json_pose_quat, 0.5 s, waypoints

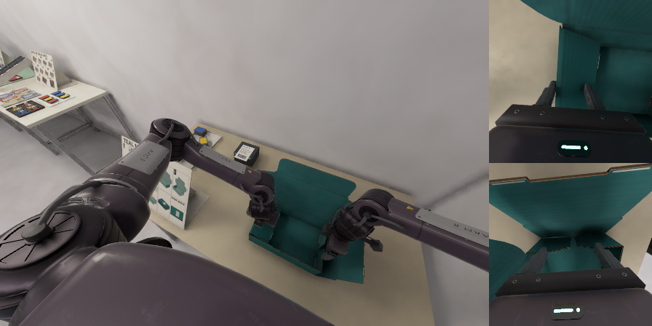R 417 -166 93, 0 1 -100, -100 1 0, 94. L 407 83 76, 25 -1 -97, -2 -100 1, 55. Base. Head 26 49. Camera 126 34 748, 59 29 -75, 43 -90 0
{"right": {"position": [0.417, -0.166, 0.093], "rotation": [0.003, -0.702, 0.712, 0.000], "gripper": 0.094}, "left": {"position": [0.407, 0.083, 0.076], "rotation": [0.004, 0.992, -0.010, 0.128], "gripper": 0.055}, "base": [0.000, 0.000, 0.000], "head": [0.449, 0.849]}

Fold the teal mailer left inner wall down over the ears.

{"right": {"position": [0.414, -0.168, 0.087], "rotation": [0.000, -0.702, 0.712, 0.000]}, "left": {"position": [0.407, 0.085, 0.063], "rotation": [-0.002, 0.990, -0.011, 0.141], "gripper": 0.048}}
